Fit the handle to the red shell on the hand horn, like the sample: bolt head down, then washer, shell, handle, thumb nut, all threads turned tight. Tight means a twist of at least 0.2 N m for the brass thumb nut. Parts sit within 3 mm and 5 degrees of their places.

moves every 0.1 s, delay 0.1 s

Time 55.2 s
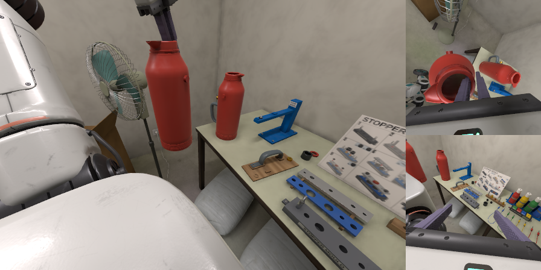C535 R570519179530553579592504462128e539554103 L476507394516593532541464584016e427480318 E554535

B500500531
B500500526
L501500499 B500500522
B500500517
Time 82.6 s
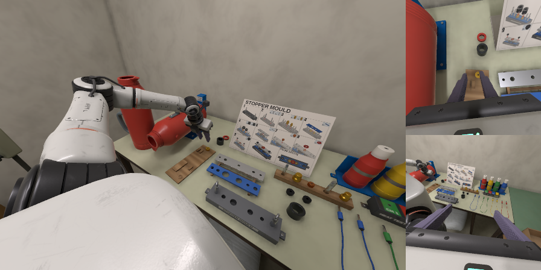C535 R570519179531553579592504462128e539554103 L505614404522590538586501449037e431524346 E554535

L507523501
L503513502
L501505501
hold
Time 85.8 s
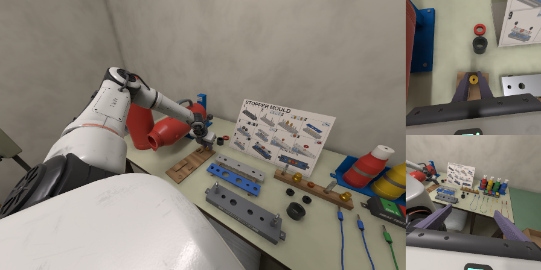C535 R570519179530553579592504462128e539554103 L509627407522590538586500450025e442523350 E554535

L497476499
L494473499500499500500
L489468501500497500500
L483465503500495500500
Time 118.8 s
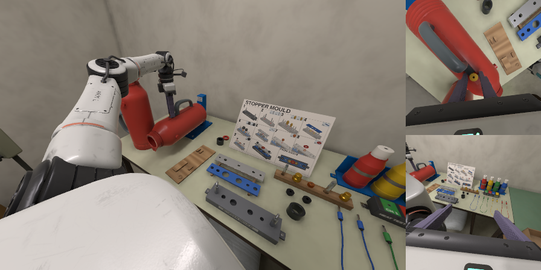C535 R570519179531553579592504462128e539554103 L458580420500600499550499413034e439517348 E554535

L500500500500448500500
L500500500500447500500e499501499
L500500500500447500500
L500500499500447500500
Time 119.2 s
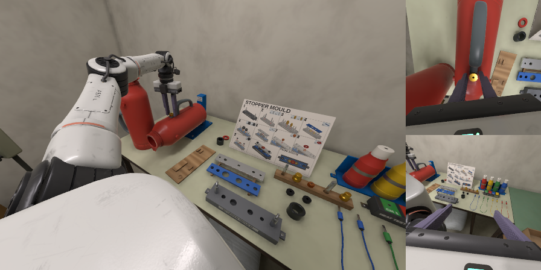C535 R570519179531553579592504462128e539554103 L458580420500600499599500486034e439516347 E554535

L500499500500447500500
L500500500500447500500
L500500500500447500500e500500501
L500500500500447500500
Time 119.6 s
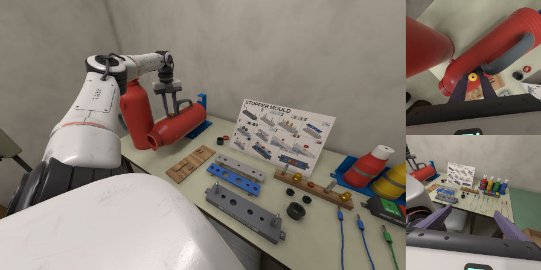C535 R570519179530553579592504462128e539554103 L458580420500600500578500562034e439515347 E554535

L500501500499447500500
L500500500499447500500
L500500500500447501500
L500499500500448501500
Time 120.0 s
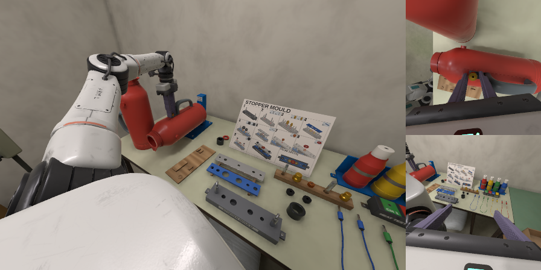C535 R570519179531553579592504462128e539554103 L458580420500600500508500600034e440514347 E554535

L500500500500448500500e500501501
L500501500500447500500
L500501499500449500500
L500499500500458500500
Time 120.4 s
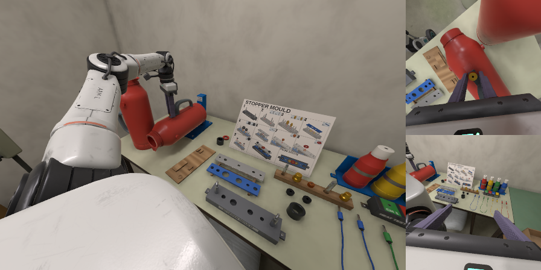C535 R570519179530553579592504462128e539554103 L458580420500600500442500582034e440514347 E554535

L500499500500470500486
L500500500
L500500500500502500500
L500500500500517500500
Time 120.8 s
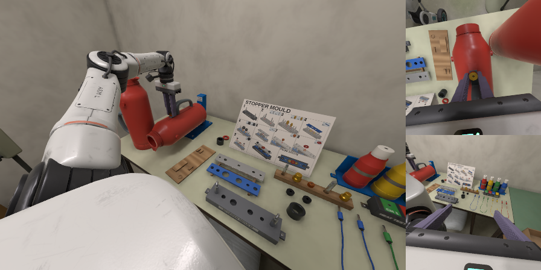C535 R570519179531553579592504462128e539554103 L458580420500600500419500558025e440513347 E554535

L500500500500529500500
L500500500500540500500
L500500500500548500494
L500500500500552500500
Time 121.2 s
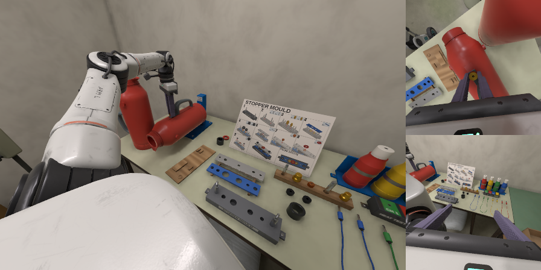C535 R570519179531553579592504462128e539554103 L458580420500600500455500589025e440514347 E554535

L500500501500553500500e498506500
L499500501500553500500
L499500501501553499500
L500500501501553500500
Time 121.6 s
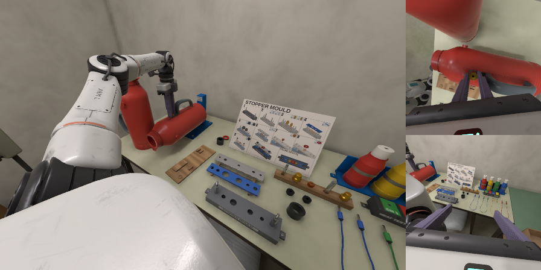C535 R570519179530553579592504462128e539554103 L458580419500600499533501594025e440515347 E554535

L500500502501553500500
L500500502501553500500
L500500502501553500500
L500500502501553499500
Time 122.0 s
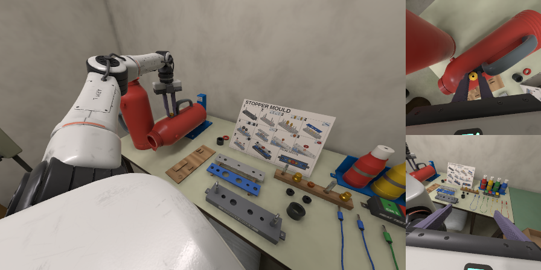C535 R570519179530553579592504462128e539554103 L458580419500600499595501531025e439516347 E554535

L501500502500553499500
L501500502501553500500
L501500502501553500500e497504500
L501500502501553499500
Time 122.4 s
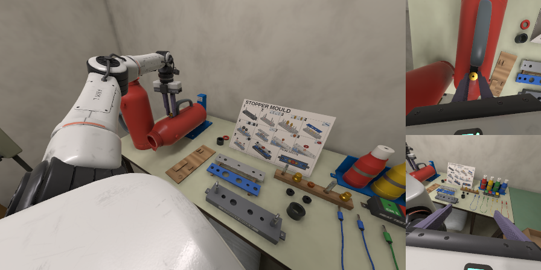C535 R570519179530553579592504462128e539554103 L458580419499600499588500453025e439517348 E554535

L501501501500553499500
L501500501501553499500
L501500501501553499500
L501500501500553500500
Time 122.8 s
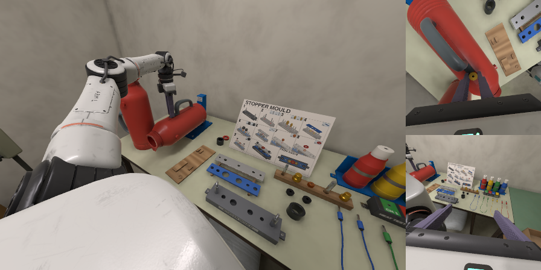C535 R570519179531553579592504462128e539554103 L458580419500600500527500404025e438517347 E554535

L501500501500553500500
L502500501500553500500
L501500501500553499500e500505501
L501500501500553499500
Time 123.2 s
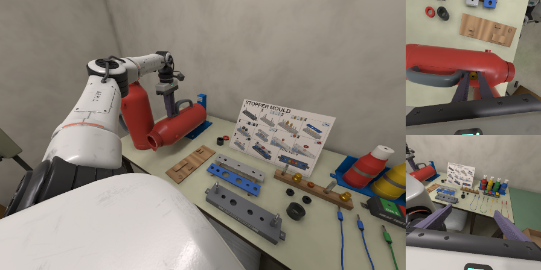C535 R570519179531553579592504462128e539554103 L458580420500600499448499414025e439518348 E554535

L501500501501553499500
L501500500501553500500
L501500500500552500500
L501500500500543500500
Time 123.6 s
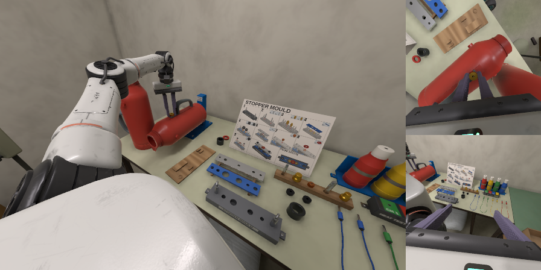C535 R570519179530553579592504462128e539554103 L458580420500600500405500468025e438518348 E554535

L501500500500532499500
L501500500500518499500
hold
hold
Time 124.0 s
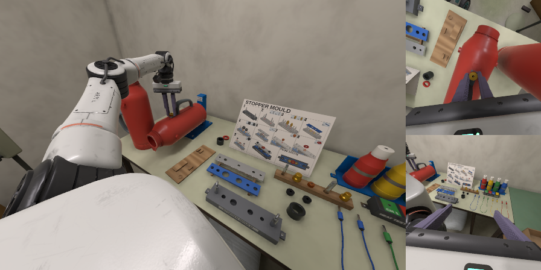C535 R570519179530553579592504462128e539554103 L458580420500600499400500508025e438518348 E554535

L501500500500496500510
L501500500500491500509
L501500500500481500500
L500500500500471500500
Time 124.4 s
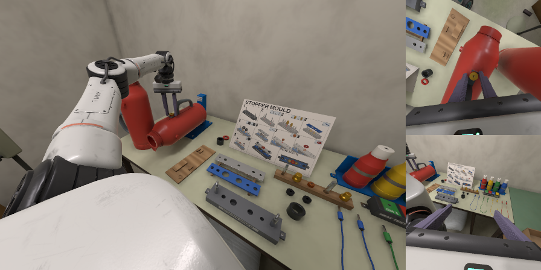C535 R570519179531553579592504462128e539554103 L458580420500600499400500498035e438518348 E554535

L499500500500459500500
L499501500500451500500e498503500
L500500501500447500500
L500501500500446500500
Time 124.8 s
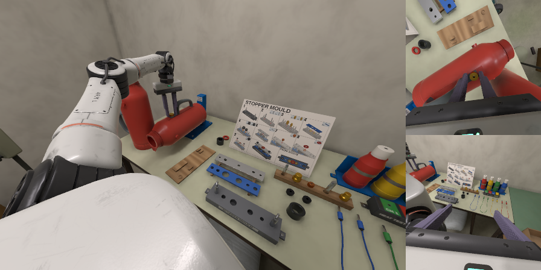C535 R570519179530553579592504462128e539554103 L458580420500600499429499430034e439518348 E554535

L500500500500447500500
L500500500500447500500
L500500500500446500500
L500500500500446500500
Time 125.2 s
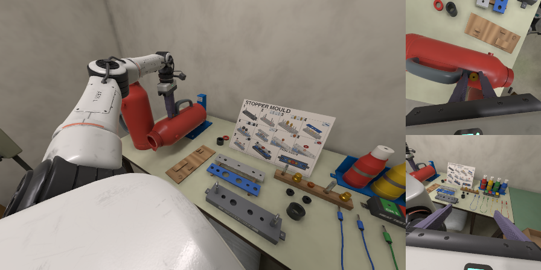C535 R570519179531553579592504462128e539554103 L458580420500600499503499400034e439517348 E554535

L500499500500447500500
L500499500500447500500e498502499
L500500500500446500500
L499501500500446501500
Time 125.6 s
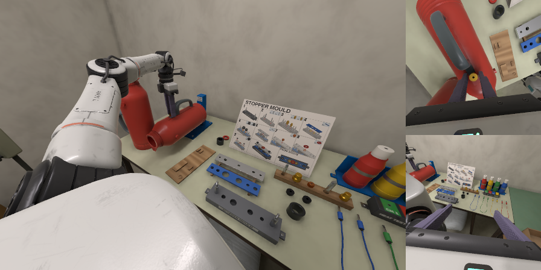C535 R570519179531553579592504462128e539554103 L458580419500600499575499434034e438517348 E554535

L501500501500446500500
L501500500500447500500
L500500500500447500500
L499500500500446500500
